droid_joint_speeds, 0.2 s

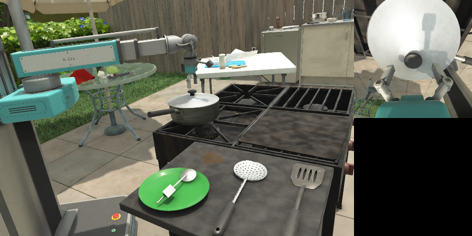R joints -7 50 98 0 -90 35, 674 71 917, 0 -1 -100, -48 -88 1, 70. Torso joints 612. Camera 541 -1125 1219, 4 94 -35, 99 -8 -11

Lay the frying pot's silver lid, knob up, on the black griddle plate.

[0.00, 0.000, 0.000, 0.00, 0.00, 0.00, 0.00, -0.086]
